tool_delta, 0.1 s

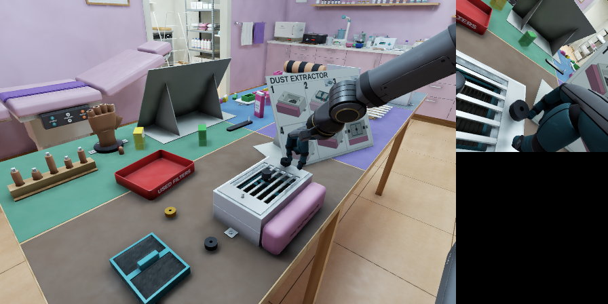R 178 327 563, 0 100 0, -34 -1 94, 17, tips 13 19 105, 13 60 105, 5 36 63. Base. Camera 428, 1 47 88, 100 -2 0

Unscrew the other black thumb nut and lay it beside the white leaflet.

R517503500500500500501t500499500i500500500m500500500 B500500500
